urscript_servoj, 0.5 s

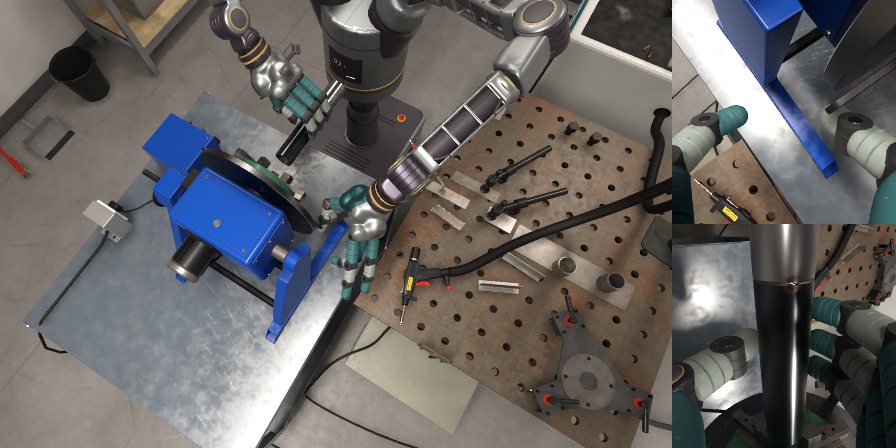R joints -13 25 5 114 21 37 -88, 578 130 1269, 1 58 -82, 0 82 58, 48, tips 0 -39 232, 37 37 235, 0 37 235, -37 37 235. L joints -120 -48 -119 92 -49 37 63, 842 367 1183, 50 -35 -79, -58 -82 0, 79, tips 0 55 232, 37 -164 207, 0 -53 234, -37 -164 206. Torso joints 255. Camera 1092 591 2332, -25 -20 -95, -53 85 -4
servoj([-0.2341, 0.4449, 0.0891, 1.9910, 0.3598, 0.6400, -1.5433]) # right
rq_move(194) # right
set_thumb([0.000, -0.039, 0.232]) # right
set_index([0.037, 0.037, 0.235]) # right
set_middle([0.000, 0.037, 0.235]) # right
set_ring([-0.037, 0.037, 0.235]) # right
servoj([-2.0884, -0.8458, -2.0693, 1.6096, -0.8591, 0.6525, 1.1040]) # left
rq_move(155) # left
set_thumb([0.000, 0.055, 0.232]) # left
set_index([0.037, -0.164, 0.207]) # left
set_middle([0.000, -0.053, 0.234]) # left
set_ring([-0.037, -0.164, 0.206]) # left
set_torso([0.255])

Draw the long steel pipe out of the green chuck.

servoj([-0.2364, 0.4439, 0.0873, 1.9863, 0.3561, 0.6582, -1.5372]) # right
rq_move(213) # right
set_thumb([0.000, -0.017, 0.225]) # right
set_index([0.037, 0.025, 0.232]) # right
set_middle([0.000, 0.025, 0.231]) # right
set_ring([-0.037, 0.025, 0.231]) # right
servoj([-2.0934, -0.8538, -2.0638, 1.6045, -0.8861, 0.6531, 1.1257]) # left
rq_move(154) # left
set_ring([-0.037, -0.164, 0.207]) # left
